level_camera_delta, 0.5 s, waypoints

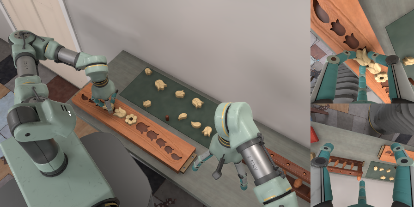R 136 882 410, 0 100 0, -58 0 82, 142, tips 0 -82 147, 71 41 147, -71 41 147. L -271 1083 783, -1 100 0, 64 1 77, 34, tips 0 24 147, 21 -13 147, -23 -13 147. Base. Camera 1134, -6 81 58, 100 7 0

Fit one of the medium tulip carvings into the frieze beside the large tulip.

R500500500500500500500 L502501500500500500485t500496499i495504498m505504498 B500500500
